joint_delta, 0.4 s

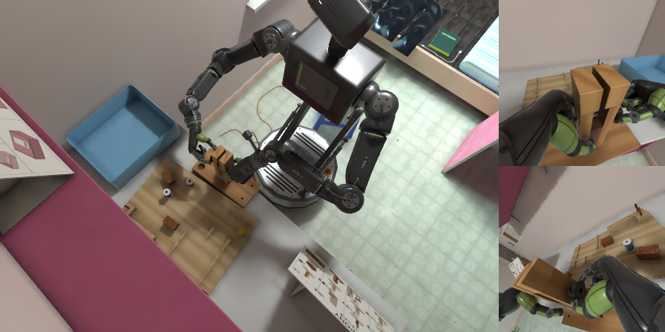R joints 18 42 -16 100 98 -50 35, 490 -147 157, -13 96 -26, 98 8 -17, 20, tips 15 22 124, 15 70 125, 7 45 65, -10 42 58, -22 41 52. L joints 63 24 -77 111 29 -69 104, 480 -72 141, 5 -57 -82, -100 -9 0, 39, tips 15 -9 124, 15 -84 125, 6 -43 74, -10 -40 66, -22 -39 60. Torso joints 403. Base. Camera 741 265 1261, -27 -24 -93, -68 74 1

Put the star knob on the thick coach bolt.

R501499499499499500500513t500490500i500510500m500499503r500498503l500499502 L500499500499500499500490t500494500i500508500m500500500r500500500l500500500 B500500500
